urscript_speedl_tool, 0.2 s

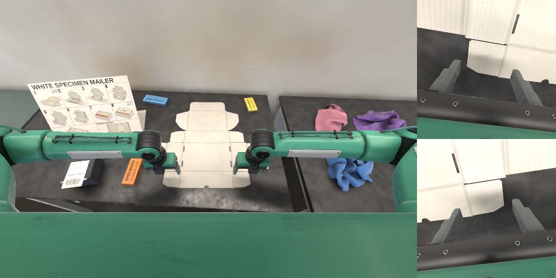R 156 625 268, -5 100 -1, 100 5 0, 80. L -170 626 268, 7 100 0, 100 -7 0, 80. Base. Head 0 55. Camera 1497, 0 82 57, 100 0 0

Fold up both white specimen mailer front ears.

speedl(in_tool([0.003, 0.001, 0.115, 0.00, 0.00, 0.00]), a=5) # right
rq_move(69) # right
speedl(in_tool([0.003, -0.013, 0.110, 0.00, 0.00, 0.02]), a=5) # left
rq_move(69) # left
set_base([0.000, 0.000, 0.00])
set_head([0.00, 0.00])
